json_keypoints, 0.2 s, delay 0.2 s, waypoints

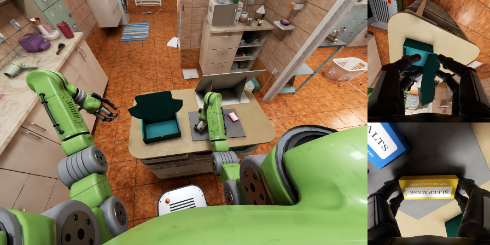R 509 -250 886, 8 7 -99, -64 77 0, 106, tips 19 -62 147, 18 61 147, -18 61 147, -18 -61 146. L 561 245 1097, 10 -38 -92, 96 27 -1, 29, tips 19 23 146, 18 -23 147, -18 -23 146, -18 23 146. Base. Head -14 57. Camera 102 -17 1601, 53 -13 -84, -24 -97 0
{"right": {"points": [500.0, -258.5, 1004.9, 549.7, -298.7, 885.3, 468.6, -201.9, 885.7], "thumb": [18.7, -61.5, 146.8], "index": [18.4, 60.8, 146.9], "middle": [-18.4, 61.0, 146.7], "ring": [-18.4, -60.9, 146.5]}, "left": {"points": [549.6, 290.2, 1207.8, 585.1, 251.4, 1097.1, 537.4, 238.2, 1097.5], "thumb": [18.7, 22.5, 146.2], "index": [18.4, -22.9, 146.7], "middle": [-18.4, -22.8, 146.4], "ring": [-18.4, 22.7, 146.5]}, "base": [0.0, 0.0, 0.000], "head": [-0.245, 0.993]}

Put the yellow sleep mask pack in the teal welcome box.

{"right": {"points": [499.7, -258.0, 1014.9, 544.5, -292.0, 895.6, 473.8, -208.6, 895.4], "thumb": [18.7, -52.8, 148.5], "index": [18.4, 45.2, 148.1], "middle": [-18.4, 45.2, 148.4], "ring": [-18.4, -44.9, 148.4]}, "left": {"points": [550.0, 288.6, 1207.4, 585.1, 250.7, 1096.4, 538.3, 237.1, 1096.9], "thumb": [18.7, 22.6, 146.2], "index": [18.4, -22.5, 146.1], "middle": [-18.4, -22.6, 146.1], "ring": [-18.4, 23.5, 145.9]}, "base": [0.0, -0.3, 0.000]}
